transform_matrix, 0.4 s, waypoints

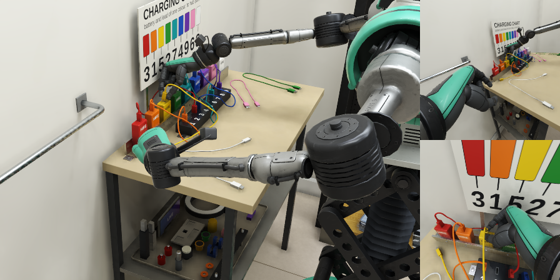R 671 -85 114, 14 57 -81, 99 -11 9, 1, tips 11 34 125, 17 56 126, 7 45 63, -10 43 56, -22 41 50. L 455 297 163, 6 -62 -78, -79 45 -42, 15, tips 15 -26 124, 15 -68 125, 6 -43 74, -10 -40 66, -21 -39 59. Base. Camera 15 1126 744, 33 -80 -50, -91 -40 4
right matrix: 0.043 0.990 0.137 0.671 0.816 -0.114 0.567 -0.085 0.576 0.087 -0.813 0.114; gripper: 0.001; thumb: 0.011 0.034 0.125; index: 0.017 0.056 0.126; middle: 0.007 0.045 0.063; ring: -0.010 0.043 0.056; little: -0.022 0.041 0.050
left matrix: -0.617 -0.785 0.059 0.455 -0.636 0.453 -0.624 0.297 0.463 -0.423 -0.779 0.163; gripper: 0.015; thumb: 0.015 -0.026 0.124; index: 0.015 -0.068 0.125; middle: 0.006 -0.043 0.074; ring: -0.010 -0.040 0.066; little: -0.021 -0.039 0.059
base: 0.000 0.000 0.000

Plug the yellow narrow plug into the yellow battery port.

right matrix: 0.036 0.991 0.131 0.668 0.816 -0.105 0.568 -0.085 0.576 0.087 -0.812 0.113; gripper: 0.000; thumb: 0.016 0.050 0.120; index: 0.019 0.041 0.120; ring: -0.010 0.043 0.055; little: -0.021 0.041 0.051
left matrix: -0.617 -0.785 0.059 0.455 -0.637 0.453 -0.624 0.297 0.463 -0.423 -0.779 0.163; index: 0.015 -0.068 0.126
